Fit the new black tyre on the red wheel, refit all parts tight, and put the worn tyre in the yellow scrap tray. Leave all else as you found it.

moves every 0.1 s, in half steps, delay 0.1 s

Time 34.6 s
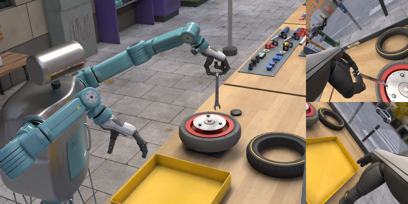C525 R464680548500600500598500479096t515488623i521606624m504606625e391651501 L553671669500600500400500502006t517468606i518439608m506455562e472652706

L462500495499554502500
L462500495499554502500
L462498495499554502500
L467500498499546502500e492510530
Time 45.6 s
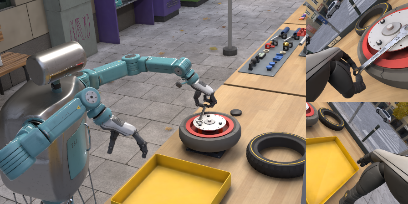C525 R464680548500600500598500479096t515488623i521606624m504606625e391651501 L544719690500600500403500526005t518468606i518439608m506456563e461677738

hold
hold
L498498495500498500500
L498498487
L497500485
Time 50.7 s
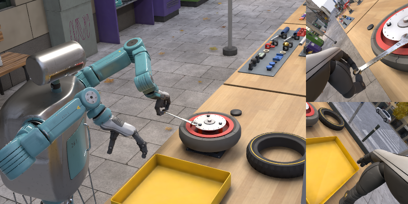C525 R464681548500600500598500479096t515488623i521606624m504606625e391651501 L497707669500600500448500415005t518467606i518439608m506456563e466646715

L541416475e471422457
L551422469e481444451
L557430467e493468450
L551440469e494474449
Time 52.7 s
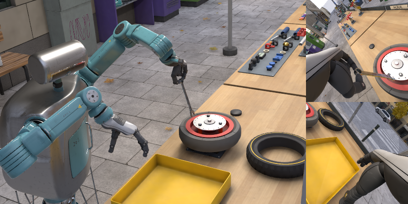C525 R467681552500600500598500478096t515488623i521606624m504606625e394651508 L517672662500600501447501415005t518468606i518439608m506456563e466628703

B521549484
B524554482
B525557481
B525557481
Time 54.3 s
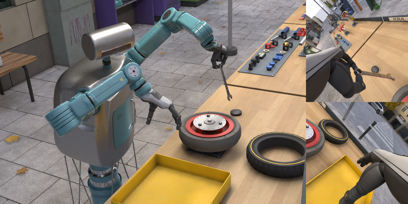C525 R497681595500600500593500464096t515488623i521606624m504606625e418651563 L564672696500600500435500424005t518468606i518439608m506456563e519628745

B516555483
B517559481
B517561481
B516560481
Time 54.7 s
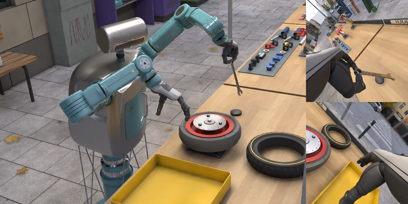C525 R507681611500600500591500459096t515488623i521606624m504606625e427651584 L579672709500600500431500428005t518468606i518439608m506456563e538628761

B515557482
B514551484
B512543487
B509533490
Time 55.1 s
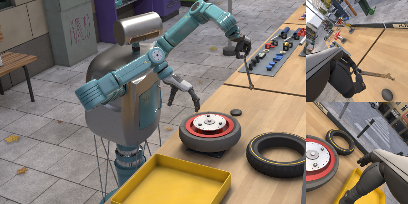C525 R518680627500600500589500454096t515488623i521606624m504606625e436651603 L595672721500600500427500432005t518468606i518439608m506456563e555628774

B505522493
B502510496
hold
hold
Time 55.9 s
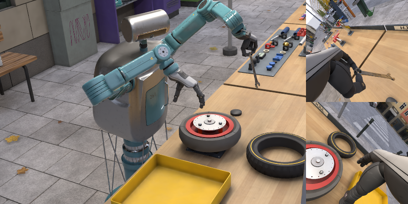C525 R521680632500600500588500452096t515488623i521606624m504606625e438651608 L600672724500600500426500433005t518468606i518439608m506456563e559628777

L497500494500506500500
L493500487500512500500
L487500474500524500500
L482498463500536500500
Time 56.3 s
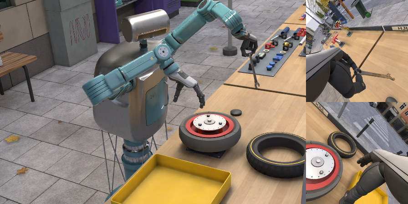C525 R521680632500600500588500452096t515488623i521606624m504606625e438651608 L599672722500600500422500438005t518468606i518439608m506456563e559628777

L477498451500546500500
L474500444500552500500
L471500441500556500500e498498499
L471498441498556499500e498498499
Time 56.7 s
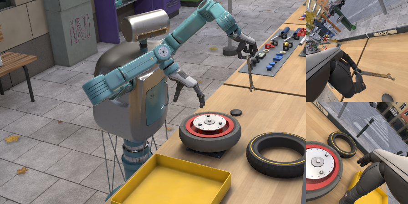C525 R521680632500600500588500452096t515488623i521606624m504606625e438650608 L594672711500600500405500468005t518468606i518439608m506456563e559627776

L470498442497556501500e502502496
L470500442499556502500
L471500441500556500500
L471500441500556500500
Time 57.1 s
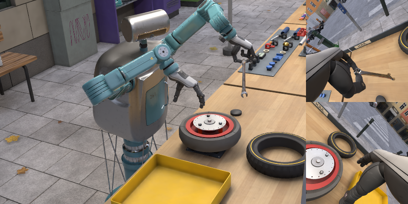C525 R521680632500600500588500452096t515488623i521606624m504606625e438650608 L587672699500600500400500510005t518468606i518439608m506456563e560629774

L471498441499556502500
L473498442497556501500
L473500442498556499500e508514486
L470500442500556500500
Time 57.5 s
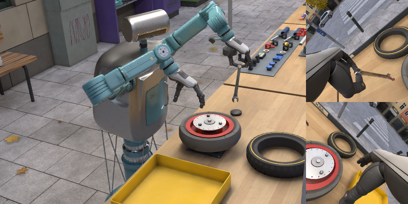C525 R521680632500600500588500452096t515488623i521606624m504606625e438650608 L581672686500600500413500549005t518468606i518439608m506456563e562632771

L470500442500556500500
L471500441499556502500
L471500441499556502500
L472498443498554499500
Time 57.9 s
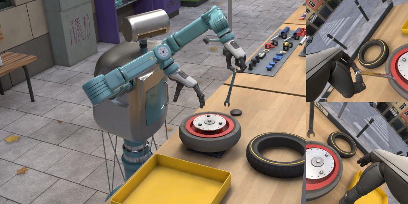C525 R521680632500600500588500452096t515488623i521606624m504606625e438650608 L575672673500600501441499580005t518468606i518439608m506456563e564638764

L475498450498548499500
L479500456500542500500e495518463
L485502469500530500500
L492500482500518500500
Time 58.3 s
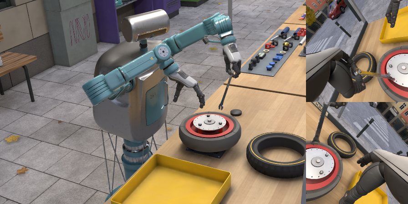C525 R521680632500600500588500452096t515488623i521606624m504606625e438650608 L570672663500600501471500596005t518468606i518439608m506456563e563642756

L495500493499508502500
hold
hold
hold
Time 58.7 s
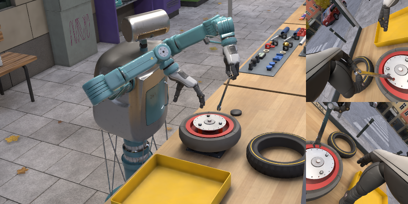C525 R521680632500600500588500452096t515488623i521606624m504606625e438650608 L569672662500600500476500597005t518468606i518439608m506456563e563643755

L501508498500498500500
L501520498
L499532497500496500500
L501536498500494500500
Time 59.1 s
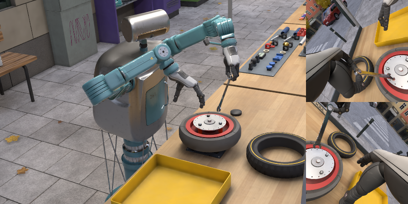C525 R521680632500600500588500452096t515488623i521606624m504606625e438650608 L569675661500600500475500597005t518468606i518439608m506456563e564644755

L506534501
L514530503
L532530508
L549534515t501497499i501508497m500499500
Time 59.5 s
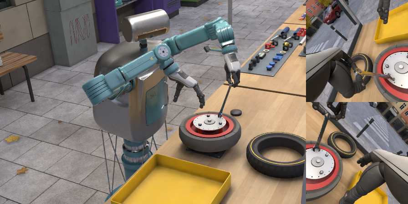C525 R521680632500600500588500452096t515488623i521606624m504606625e438650608 L571682662500600500473500596005t518468606i518439608m506456563e567648757

L565542520e519526520
L569554520
L563564519
L556572515
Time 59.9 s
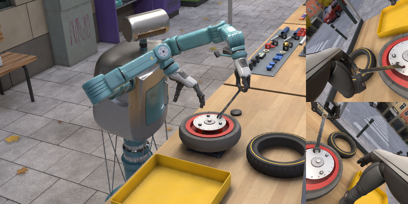C525 R521680632500600500588500452096t515488623i521606624m504606625e437650608 L584692665499600500473500596006t518468607i518440608m506455563e571655760

L545572513
L534568509
L521558507e508524507
L514548503
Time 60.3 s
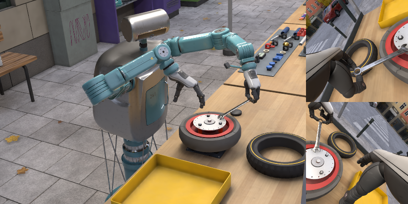C525 R521680632500600500588500452096t515488623i521606624m504606625e437650608 L593707668499600500473500596006t519469607i518440608m506455563e574663762

L508540502
L506538501
L504534502
L504524502
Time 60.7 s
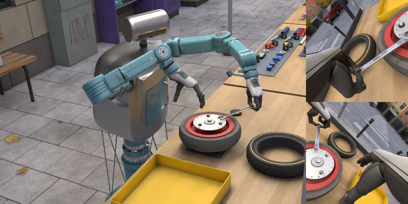C525 R521680632500600500588500452096t515488623i521606624m504606625e438650608 L595716668500600500473500596006t519469607i518440608m506455563e575667762

L502514501
hold
hold
hold
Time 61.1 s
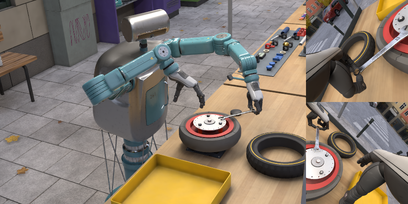C525 R521680632500600500588500452096t515488623i521606624m504606625e438650608 L595719669500600500473500596006t519469607i518440608m506455563e575668763

L502500492
L507500483501502498500
L512500470
L515500460500504500500
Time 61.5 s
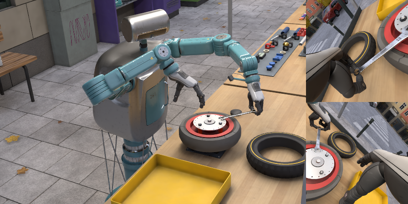C525 R521680632500600500588500452096t515488623i521606624m504606625e438650608 L597719665500600501474499596006t519469607i518440608m506455563e573669758

L512502461
L509502471498502499500
L502500483
L496500491
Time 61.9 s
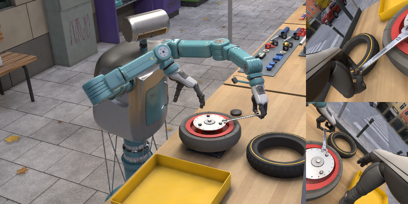C525 R521680632500600500588500452096t515488623i521606624m504606625e438650608 L598719659500600500476500597006t519469607i518440608m506455563e570671750

L493500496t500495497i501506497
hold
L502500501
hold
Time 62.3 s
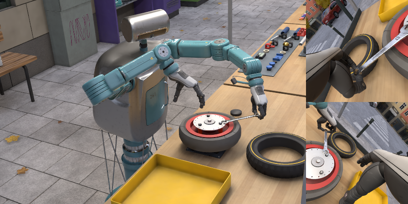C525 R521680632500600500588500452096t515488623i521606624m504606625e438650608 L598719658500600500476500597006t519468607i518440608m506455563e570671750

hold
L492500498
L485500498
L486500497500498500500
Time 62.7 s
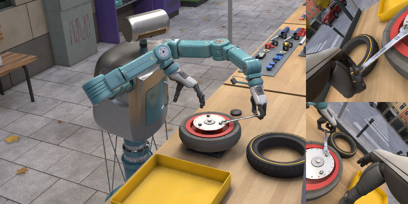C525 R521680632500600500588500452096t515488623i521606624m504606625e438650608 L596719658500600500476500597006t519468607i518440608m506455563e570671751

L489500496
hold
hold
hold
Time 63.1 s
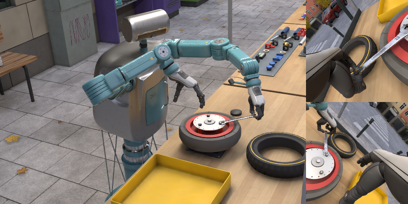C525 R521680632500600500588500452096t515488623i521606624m504606625e438650608 L595719658500600500475500597006t519468607i518440608m506455563e570671751

L498498499
L496500498
L495500497
hold
L496500503500496500500
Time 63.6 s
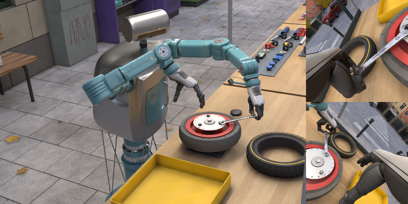C525 R521680632500600500588500452096t515488623i521606624m504606625e438650608 L594719657500600500475500597006t519468607i518440608m506455563e570670750

L496500511500492500500
L493500521500486500500e510478528
L491500529502478501500
L484500537502470501500
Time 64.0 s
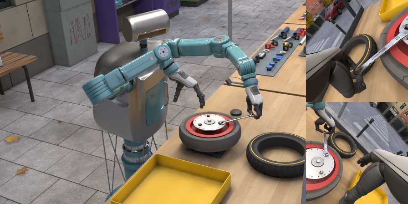C525 R521681632500600500588500452096t515488623i521606624m504606625e438651608 L593719661500600500465500594006t518468606i518439608m506455563e572667755

L479500546502466501500
L474500547500464500500
L470500545500464500500
L468500542500464500500e497464521
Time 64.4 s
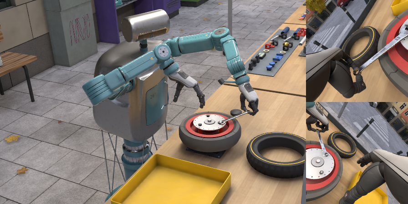C525 R521680632500600500588500452096t515488623i521606624m504606625e438651608 L588719670500600500442500582006t518468606i518439608m506455563e573660763

L465500538502464501500
L465500535502464501500
L462498532500464500500
L458498530500462500500
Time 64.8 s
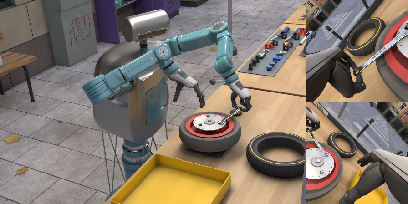C525 R521680632500600500588500452096t515488623i521606624m504606625e438651608 L580719678500600500423500564006t518468606i518439608m506455563e572654765

L458500527500464500500
L457500524502464501500
L454500521502464501500
L454500518500464500500e480480466
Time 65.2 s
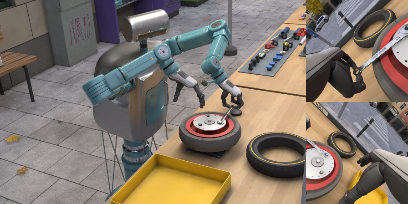C525 R521680632500600500588500452096t515488623i521606624m504606625e438651608 L571719684500600500409500541006t518468606i518439608m506455563e570651762

L453500515500464500500
L452500512502464501500
L452498508502466501500
L463500505500472500500
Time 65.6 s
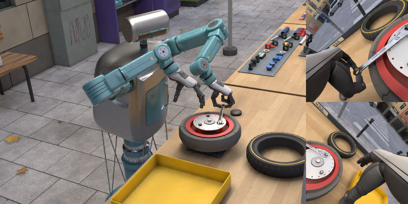C525 R521680632500600500588500452096t515488623i521606624m504606625e438651608 L561719687500600500401500516006t518468606i518439608m506455563e566649754

L477500501500482500500
L494500499502496501500
L505500498502504501500
hold
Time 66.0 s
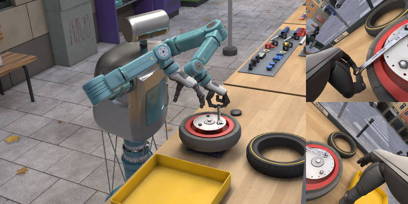C525 R521680632500600500588500452096t515488623i521606624m504606625e438651608 L559719687501600500400501509006t518468606i518439608m506455563e565649751

hold
hold
L499500511
L498500520499502502500
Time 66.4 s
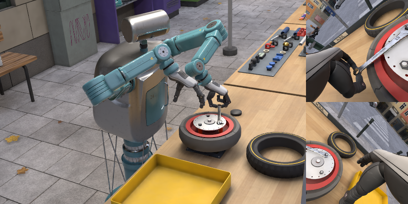C525 R521680632500600500588500452096t515488623i521606624m504606625e438651608 L559719688500600500401500510006t518468606i518439608m506455563e565648752

L499500527t499496498
L500500525500506500500
L512500511501516498500
L523500496500528500500
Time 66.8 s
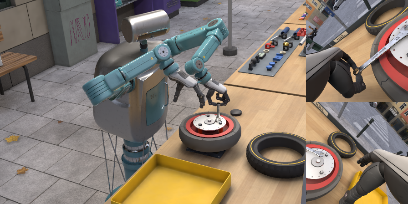C525 R521680632500600500588500452096t515488623i521606624m504606625e438651608 L560719692501600500401501516006t518468606i518439608m506455563e567648757

L529500489502534501500
L531500485500536500500e515504536
L532500483500538500500e513504535
L534500484500538500500e512508532
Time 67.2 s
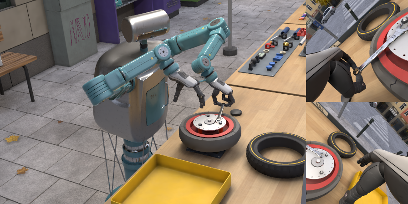C525 R521680632500600500588500452096t515488623i521606624m504606625e438650608 L566719689500600500409500541006t518468606i518439608m506455563e570649764

L533500486500538500500
L533498486500538500500
L531500485500538500500
L532500483498538499500
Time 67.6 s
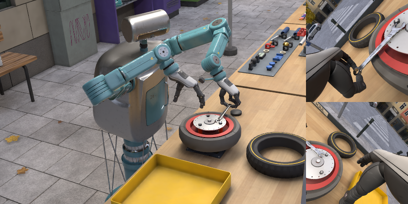C525 R521680632500600500588500452096t515488623i521606624m504606625e438651608 L573719686500600501424499565006t519468606i518439608m506455563e573652770

L532500483497540501500
L533500486499540502500e506512517
L533500486500538500500
L533498486498538499500
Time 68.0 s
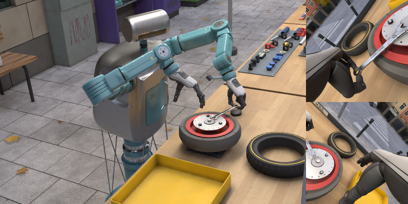C525 R521680632500600500588500452096t515488623i521606624m504606625e438650608 L580719682500600500445500584006t518468606i518439608m506455563e575656774

L533500486500538500500
L533500486500538500500
L526500487498530499500
L516500491499522497500
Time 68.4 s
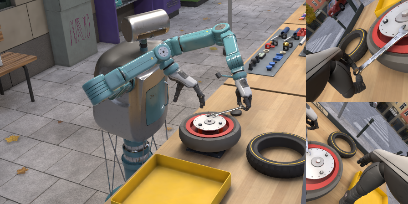C525 R521680632500600500588500452096t515488623i521606624m504606625e438650608 L587719679499600500468500595006t518468606i518439608m506455563e576661774

L509500496501512498500
hold
hold
L497500501500506500500
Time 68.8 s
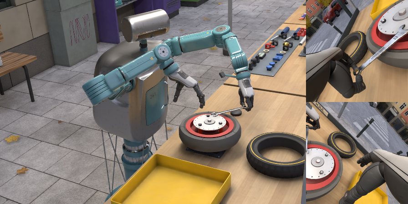C525 R521680632500600500588500452096t515488623i521606624m504606625e438650608 L588719679500600500473500596006t518468606i518439608m506455563e576662774

L497500501500510500500
L494500499500508500500
L490500497
hold
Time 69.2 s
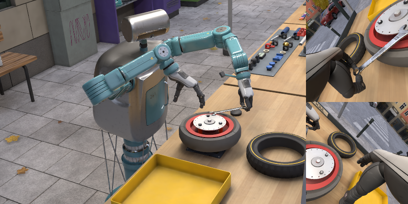C525 R521680632500600500588500452096t515488623i521606624m504606625e438650608 L587719679500600500478500598006t518468606i518439608m506455563e576663774

hold
hold
L504498500500496500500
L508498502500494500500
L503500499
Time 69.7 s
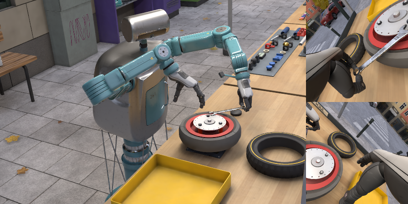C525 R521680632500600500588500452096t515488623i521606624m504606625e438650608 L587719678500600500477500597006t517468606i518439608m506455563e576663774

L496500495500498500500
hold
hold
hold
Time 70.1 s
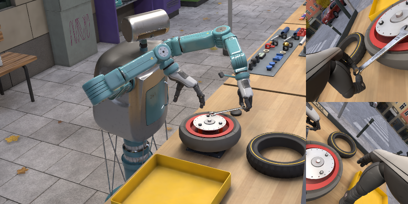C525 R521680632500600500588500452096t515488623i521606624m504606625e438650608 L586719678500600500475500597006t517468606i518439608m506455563e576662773

L493500501500498500500
L487500499500496500500
L486500497500496500500
L489500496e497488494
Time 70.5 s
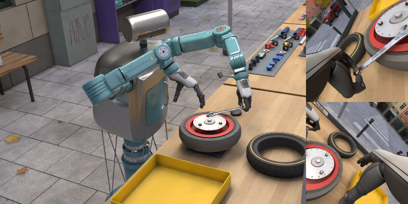C525 R521680632500600500588500452096t515488623i521606624m504606625e438650608 L585719678500600500474500596006t517468606i518439608m506455563e576662773

hold
hold
hold
L500500500
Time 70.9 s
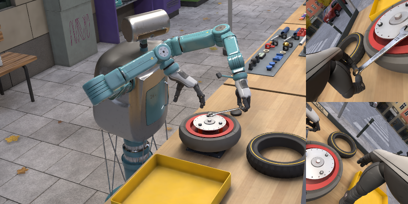C525 R521680632500600500588500452096t515488623i521606624m504606625e438650608 L584719678500600500473500596006t517468606i518439608m506455563e576660773

L504500502
L503500504
hold
hold
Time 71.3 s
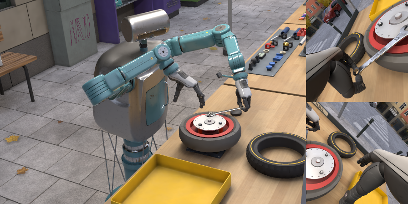C525 R521680632500600500588500452096t515488623i521606624m504606625e438650608 L585719678500600500473500596006t517468606i518439608m506455563e576661773

hold
L499500502500498500500
L496500503
L496500500500498500500
L495500497
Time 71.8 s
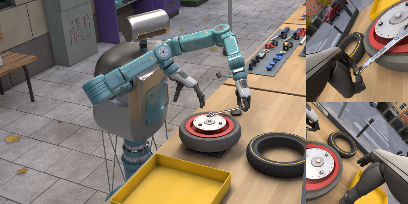C525 R521680632500600500588500452096t515488623i521606624m504606625e438650608 L584719678500600500472500596006t517468606i518439608m506455563e576660774

hold
L495500497
hold
hold
L499500502
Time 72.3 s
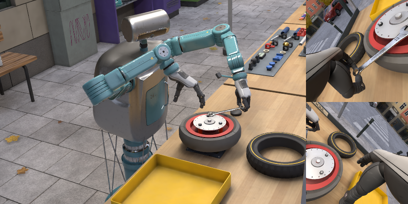C525 R521680632500600500588500452096t515488623i521606624m504606625e438650608 L584719678500600500472500596006t517468606i518439608m506455563e576660773

L504500505
hold
hold
hold
